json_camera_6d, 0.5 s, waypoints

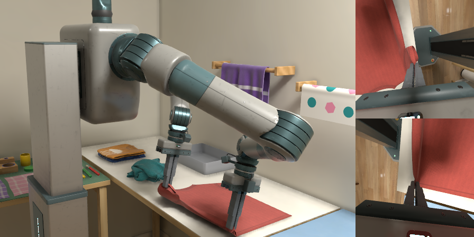R 174 343 1282, -22 97 6, 80 15 58, 4. L -40 246 1496, -19 98 8, -81 -11 -57, 4. Base. Camera 631, 1 -98 -20
{"right": {"position": [0.174, 0.343, 1.282], "rotation": [-0.552, -0.174, 0.816, 0.804, 0.149, 0.576], "gripper": 0.004}, "left": {"position": [-0.040, 0.246, 1.496], "rotation": [0.548, 0.174, -0.818, -0.814, -0.113, -0.570], "gripper": 0.004}, "base": [0.000, 0.000, 0.000]}

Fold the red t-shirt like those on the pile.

{"right": {"position": [0.190, 0.336, 1.293], "rotation": [-0.551, -0.174, 0.816, 0.760, 0.299, 0.577], "gripper": 0.002}, "left": {"position": [0.008, 0.224, 1.523], "rotation": [0.548, 0.170, -0.819, -0.785, -0.233, -0.574], "gripper": 0.005}, "base": [0.000, 0.000, 0.000]}
